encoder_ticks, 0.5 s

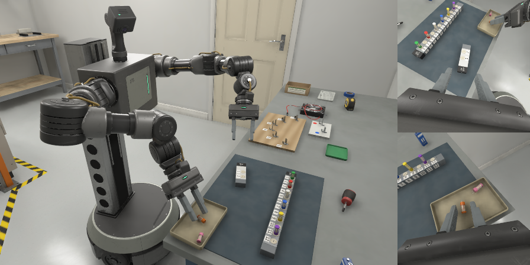R joints 118 62 -126 117 -68 -37 -10, 563 -500 28, 60 -35 -72, -50 -87 0, 30. L joints 98 -8 -82 49 -62 16 -112, 637 -171 113, 11 -64 -76, -99 -11 -6, 54. Torso joints 570. Camera 714 -1014 571, -25 85 -47, 96 28 0
3391,2748,616,3375,1275,1628,1934,30,3167,1957,1110,2602,1346,2231,778,54,570

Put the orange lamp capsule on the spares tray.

3412,2749,622,3394,1245,1640,1956,30,3167,1958,1111,2605,1346,2230,779,54,570
